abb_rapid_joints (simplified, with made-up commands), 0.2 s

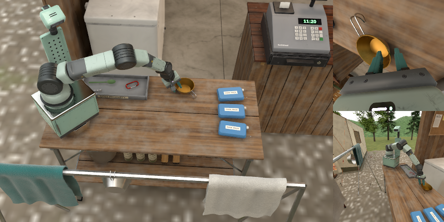R joints -54 69 25 79 -60 21 -50, 227 580 43, 11 36 -93, -27 -89 -38, 34. Camera 1182 -357 1610, -44 40 -80, 66 75 0
MoveAbsJ [-53.8,69.4,25.3,78.8,-60.4,20.9,-49.6], v10, fine, tool0;
g_MoveTo 34.0;

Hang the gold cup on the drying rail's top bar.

MoveAbsJ [-54.1,70.9,25.1,77.1,-60.5,20.7,-50.0], v60, fine, tool0;
